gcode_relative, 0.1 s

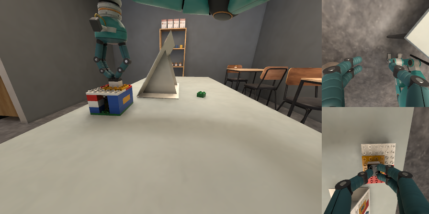R 597 -69 119, 2 6 -100, 48 87 7, 8, tips 0 -14 144, 12 11 146, -12 11 145. L 329 391 195, 0 0 -100, 0 -100 0, 60, tips 0 39 145, 12 -38 147, -12 -38 147. Base. Camera 170 -39 152, 85 -39 -34, -42 -91 0

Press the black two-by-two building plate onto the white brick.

T1 G91 G1 X-0.5 Y0.2 Z1.8 A0.0 B0.0 C0.0 S0.0
T1 M100 (index) 0.0 0.9 0.2
T1 M100 (middle) 0.0 0.9 0.2
